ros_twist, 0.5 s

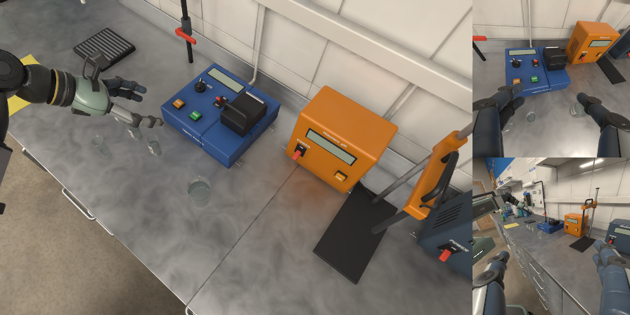R 581 -54 305, -9 98 -19, 100 8 -2, 126, tips 0 -75 146, 12 74 147, -12 74 147. L 313 689 237, 71 24 -66, 44 -89 15, 82, tips 0 49 147, 12 -50 148, -12 -50 148. Camera 442 288 721, 9 48 -87, 99 -10 4

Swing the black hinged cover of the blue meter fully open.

right_twist: {linear: {x: 0.000, y: 0.000, z: 0.000}, angular: {x: 0.00, y: 0.00, z: 0.00}}
right_gripper: {position: 0.126}
right_thumb: {thumb_x: 0.000, thumb_y: 0.000, thumb_z: 0.000}
right_index: {index_x: 0.000, index_y: 0.000, index_z: 0.000}
right_middle: {middle_x: 0.000, middle_y: 0.000, middle_z: 0.000}
left_twist: {linear: {x: 0.202, y: 0.013, z: -0.100}, angular: {x: 0.07, y: 0.21, z: 0.41}}
left_gripper: {position: 0.103}
left_thumb: {thumb_x: 0.000, thumb_y: 0.000, thumb_z: 0.002}
left_index: {index_x: 0.000, index_y: 0.000, index_z: 0.000}
left_middle: {middle_x: 0.000, middle_y: 0.000, middle_z: 0.000}
